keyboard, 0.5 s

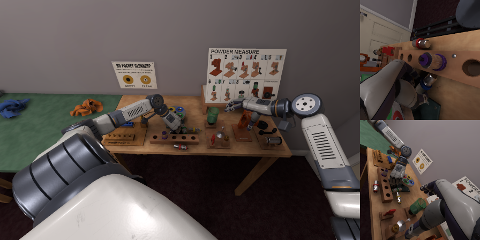R 242 428 412, -26 94 22, -71 -34 62, 96, tips 15 -12 123, 21 106 124, 4 106 125, -13 107 122, -28 104 102. L -33 643 530, 11 93 35, -76 -15 63, 16, tips 15 -25 124, 15 -68 125, 6 -43 75, -10 -40 66, -21 -39 60. Base. Head 42 47. Camera 1485, 0 73 69, 100 0 0

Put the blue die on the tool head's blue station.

L> f1 s1 x6 thumb 0 -4 0 index 1 4 0
